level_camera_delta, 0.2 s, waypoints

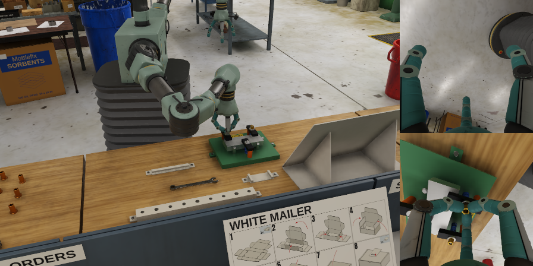R 83 717 1188, -1 100 0, -7 0 100, 8, tips 0 -13 132, 10 6 132, -10 7 132. L 105 553 1959, 0 100 0, -1 0 -100, 142, tips 0 82 147, 71 -41 147, -71 -41 147. Base. Camera 788, -2 52 86, 100 3 0

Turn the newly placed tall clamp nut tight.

R502499500499569499492t500504497i492496495m509494493 L500500500500500500500 B500500500
